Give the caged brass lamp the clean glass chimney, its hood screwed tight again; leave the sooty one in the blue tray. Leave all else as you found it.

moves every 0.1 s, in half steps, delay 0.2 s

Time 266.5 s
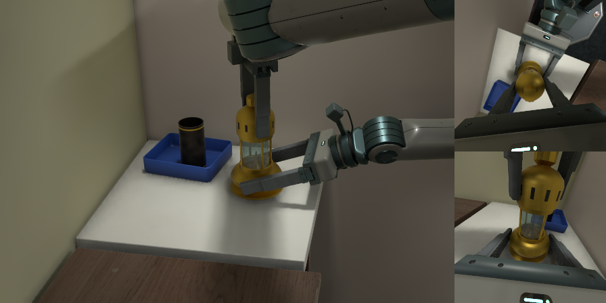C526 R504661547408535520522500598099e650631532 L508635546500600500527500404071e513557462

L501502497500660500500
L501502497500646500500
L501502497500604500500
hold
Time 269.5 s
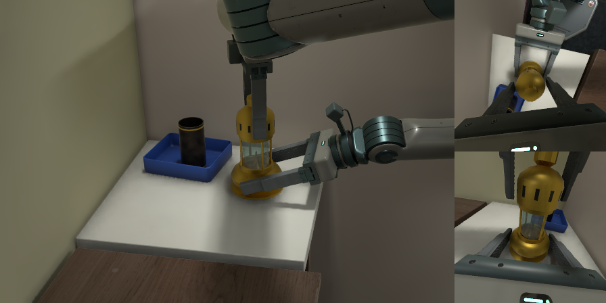C526 R504661547408535520522500598099e651631532 L508635547501600500523500403084e513557462

L501498497501342502500
L501498497500342500500
L501498497500342500500e511522503
L501498497500340500500
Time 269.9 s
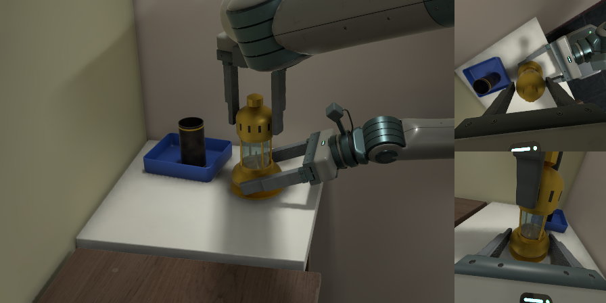C526 R504661547408535520522500598099e651631532 L508635547500600500588500453084e514561462

L501498497500338500500
L501498497500336500500
L501498497500336500500e516528503
L501498496500334500500
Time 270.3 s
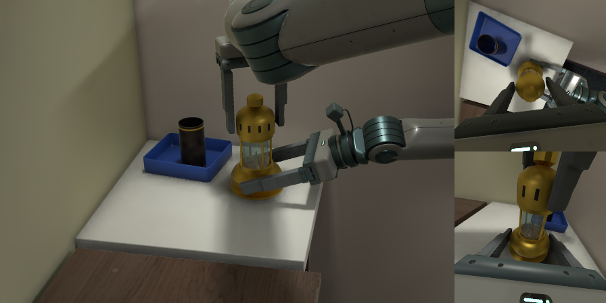C526 R504661547408535520522500598099e651631532 L508635547500600500593500536084e516565462

L501498496500334500500
L501500496500334500500
L501498497500334500500e525530507
L501500497500334500500
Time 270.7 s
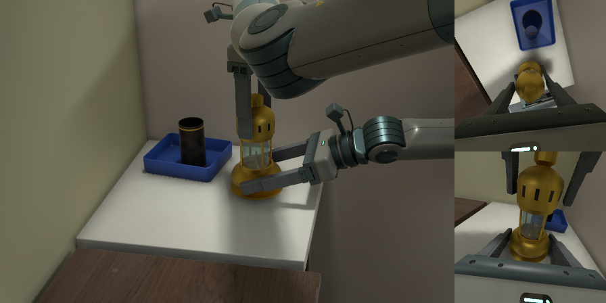C526 R504661547408535520522500598099e651631532 L508635547500600500531500595084e518570462

L501498497500334500500
L501498497500346500500
L501498497500388500500
L501498496
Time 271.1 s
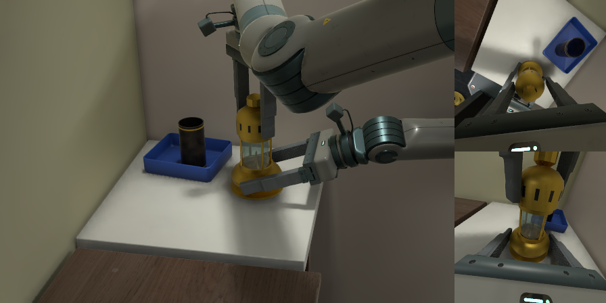C526 R504661547408535520522500598099e650631532 L508635547500600500455500589084e522575463

hold
hold
hold
hold
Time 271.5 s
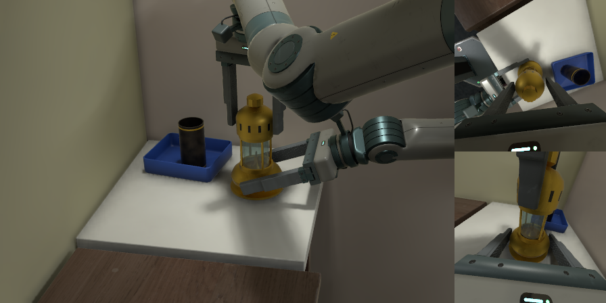C526 R504661547408535520522500598099e650631532 L508635546500600500413500549084e525578464

L501498497500500500460
L501498497500500500460
L501498497500500500460
L501498497500500500490
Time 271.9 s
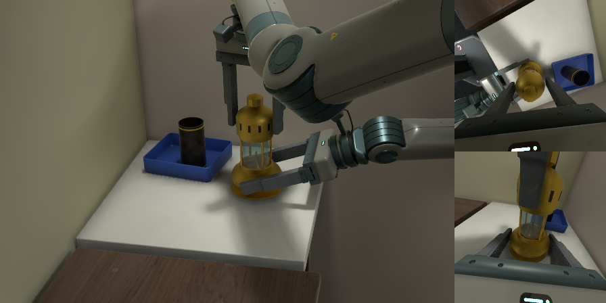C526 R504661547408535520522500598099e650631532 L508635546500600500412500548072e525579464

L501498497500510500490e492490502
L501498497501554502490e483482499
L501498497501602502500
L501498497501640502500
L501498497501656502500
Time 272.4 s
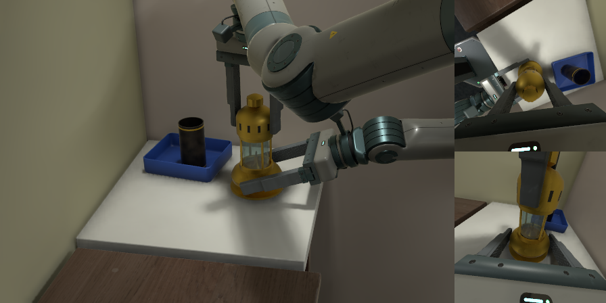C526 R504661547408535520522500598099e650631532 L508635546500600500414500550072e524578463

L502498499501664502500e473462496
L502498499501666502500
L502498499500666500500
L502498499500666500500
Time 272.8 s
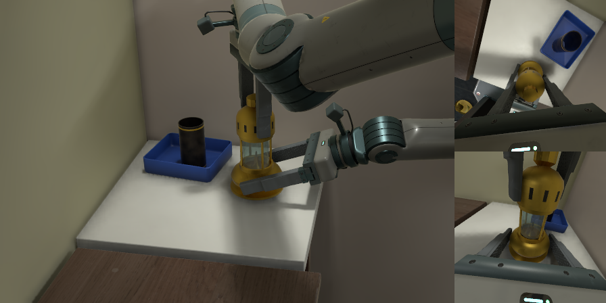C526 R504661547408535520522500598099e651631532 L508635546500600500478500598072e521573462

L501498497502664499500
L501498497502662499500e481468500
L501498497500660500500
L501498497500660500500
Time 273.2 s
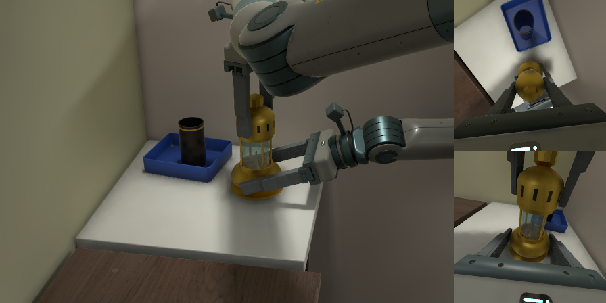C526 R504661547408535520522500598099e651631532 L508636546500600500562500578072e517568462

L501498497500660500500
L502498499500660500500
L501498497500658500500e491472505
L501500497500658500500
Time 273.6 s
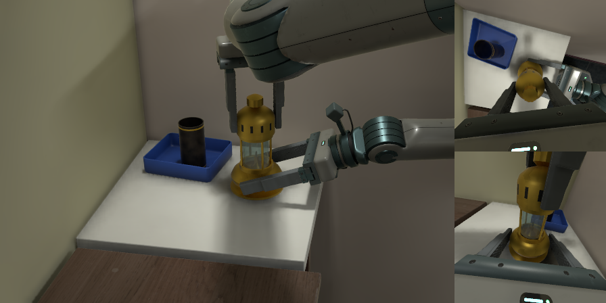C526 R504661547408535520522500598099e651631532 L508636546500600500599500514072e515563462

L501500497500658500500
L501500497500660500500
L501500497500660500500
L501500497500660500500e494476508
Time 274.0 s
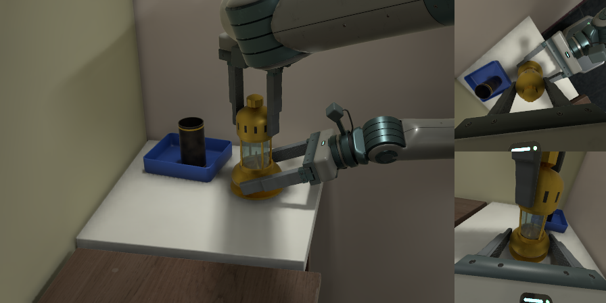C526 R504661547408535520522500598099e651631532 L508636546500600500569500427072e513559462

L501500497500658500500
L501500497500658500500
L501500497500658500500
L501500497498660501500
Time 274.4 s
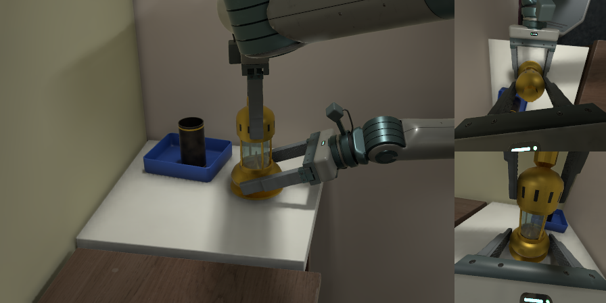C526 R504661547408535520522500598099e650631532 L508636546500600500490500401072e512556462

L501500497498642501500
L501500497500598500500
hold
hold
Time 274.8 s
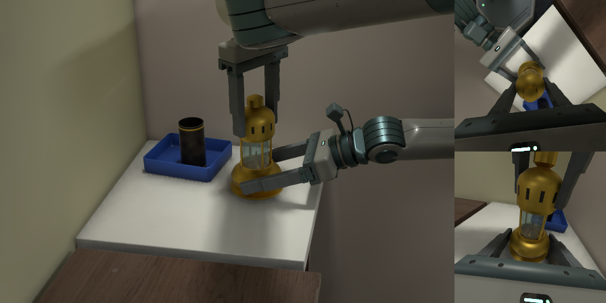C526 R504661547408535520522500598099e651631532 L508636546500600500419500441072e512554462

hold
hold
hold
L501498497500500500512
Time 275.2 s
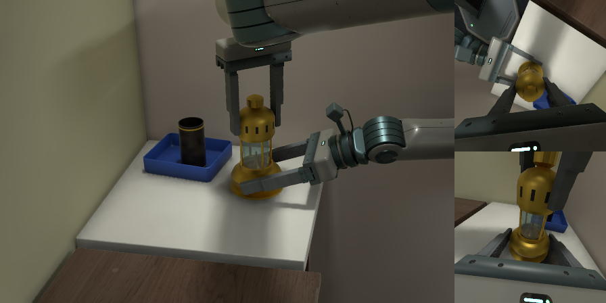C526 R504661547408535520522500598099e651631532 L508636546500600500408500461072e512553462

hold
hold
hold
L501498497500482500500
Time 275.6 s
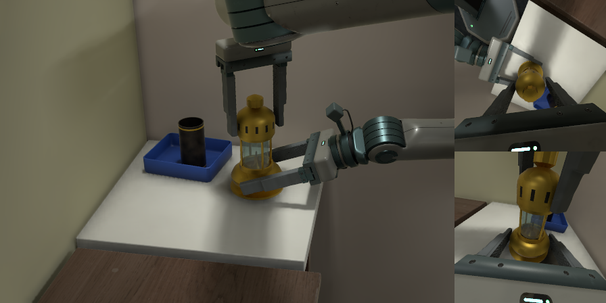C526 R504661547408535520522500598099e651631532 L508636546500600500408500461084e512553462

L501498497500438500500e502498506
L501498497500394500500
L501496497500364500500
L501498497500350500500
L501498497500344500500
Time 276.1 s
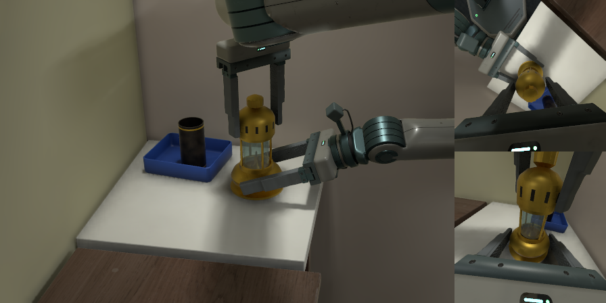C526 R504661547408535520522500598099e651631532 L508636546500600500415500447084e512553463

L501500497498342501500
L501498497500340500500e506518500
L501498497500342500500
L501498497500342500500
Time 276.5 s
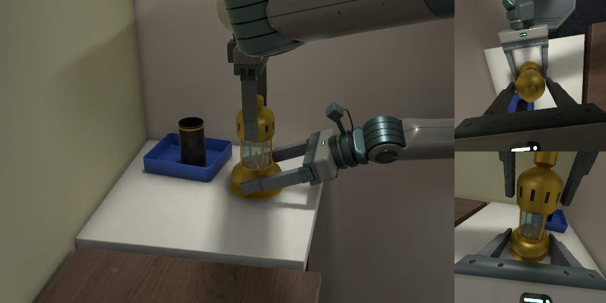C526 R504661547408535520522500598099e651631532 L508636547501600500489500401084e512556462

L501498497500342500500
L501498497500340500500e507516502
L501498497498340501500
L501498497500342500500
